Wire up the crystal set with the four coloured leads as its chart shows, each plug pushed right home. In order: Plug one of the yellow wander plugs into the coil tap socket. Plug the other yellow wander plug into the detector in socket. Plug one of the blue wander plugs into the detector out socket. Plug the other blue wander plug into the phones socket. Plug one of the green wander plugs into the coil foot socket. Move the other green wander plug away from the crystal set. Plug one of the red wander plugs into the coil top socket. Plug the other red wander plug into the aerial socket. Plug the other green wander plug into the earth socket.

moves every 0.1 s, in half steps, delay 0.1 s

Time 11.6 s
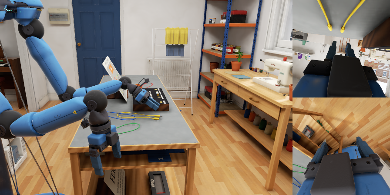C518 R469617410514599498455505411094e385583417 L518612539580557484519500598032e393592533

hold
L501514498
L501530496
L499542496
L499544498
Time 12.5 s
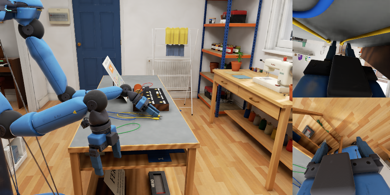C518 R469617410514599498455505411094e385583417 L518624538580557484520500598032e392592532

hold
L500500500500498500468
hold
hold
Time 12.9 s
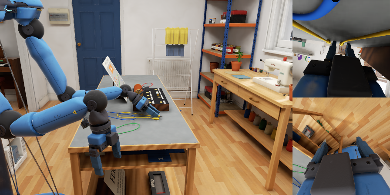C518 R469617410514599498455505411094e385583417 L518624538581557485519500598032e392592532

hold
hold
hold
hold
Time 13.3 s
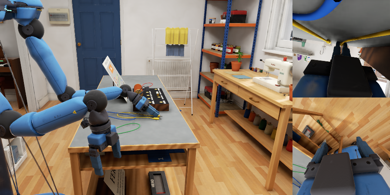C518 R469617410514599498455505411094e385583417 L518624538581557485519500598010e392592532

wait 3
L500484500
L501464502502502501500
L508442517509502498500
L515430535519502497500
